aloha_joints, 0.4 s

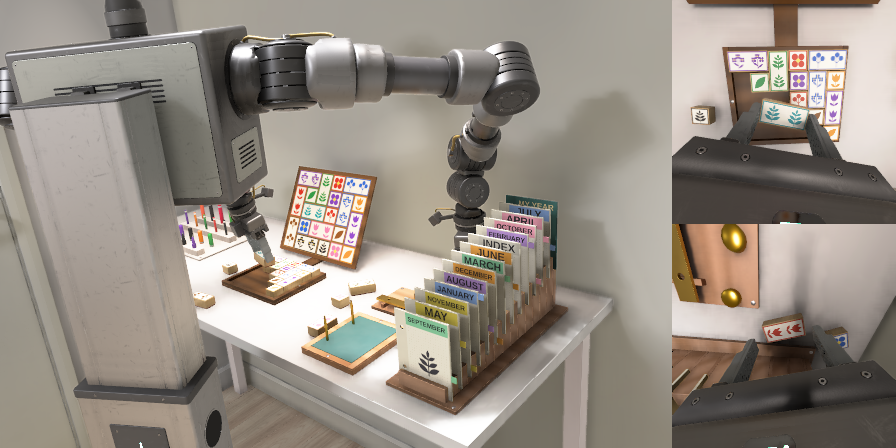R joints 77 69 -123 97 -47 -11 -143, 364 -534 857, -1 -3 -100, 98 -20 0, 76. L joints 67 7 -100 95 -68 -34 -52, 447 -3 886, 19 -16 -97, -70 -72 -2, 62. Torso joints 874. Base. Camera -890 -581 1452, 91 25 -33, 23 -97 -11
[1.175, 0.120, -1.740, 1.663, -1.186, -0.592, -0.906, 0.56, 1.343, 1.208, -2.142, 1.689, -0.820, -0.189, -2.498, 0.69, 0.874, 0.000, 0.000, 0.000]

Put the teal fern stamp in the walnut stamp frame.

[1.140, 0.176, -1.720, 1.638, -1.147, -0.668, -0.773, 0.50, 1.343, 1.208, -2.142, 1.688, -0.819, -0.188, -2.499, 0.69, 0.874, 0.000, 0.000, 0.000]
